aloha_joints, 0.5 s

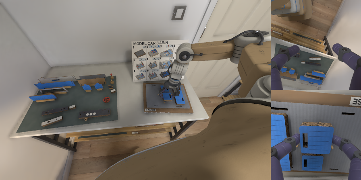R joints 75 66 -98 104 -70 -11 68, 309 -424 82, -1 1 -100, 52 85 1, 51, tips 0 -34 146, 0 34 146. L joints 10 143 48 129 -76 74 68, 179 296 504, 0 1 -100, 4 100 1, 60, tips 0 39 146, 0 -38 146. Torso joints 586. Base. Head -31 52. Camera 78 -41 649, 53 -32 -78, -52 -85 0
[0.177, 2.499, 0.843, 2.254, -1.333, 1.286, 1.190, 0.47, 0.000, 0.039, 0.146, 0.000, -0.038, 0.146, 1.315, 1.157, -1.707, 1.823, -1.227, -0.184, 1.185, 0.40, 0.000, -0.034, 0.146, 0.000, 0.034, 0.146, 0.586, 0.000, 0.000, 0.000, -0.549, 0.900]

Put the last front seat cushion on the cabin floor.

[0.177, 2.500, 0.843, 2.254, -1.333, 1.287, 1.191, 0.48, 0.000, 0.039, 0.146, 0.000, -0.038, 0.146, 1.259, 1.146, -1.722, 1.779, -1.166, -0.211, 1.174, 0.29, 0.000, -0.026, 0.145, 0.000, 0.023, 0.145, 0.586, 0.000, 0.000, 0.000, -0.549, 0.899]
